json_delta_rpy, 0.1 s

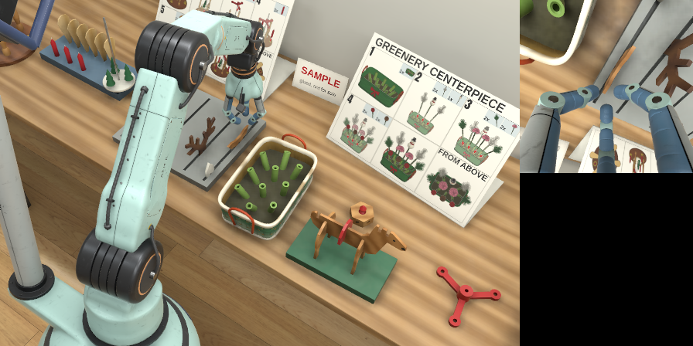R 506 101 97, -1 -1 -100, 1 100 -1, 22, tips 0 -19 146, 17 10 147, -16 9 147. Base. Camera -354 -501 1161, 53 34 -78, 55 -84 0

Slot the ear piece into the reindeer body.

{"arm": {"position": {"x": 0.8, "y": 1.5, "z": -3.5}, "grip": 0.16}}
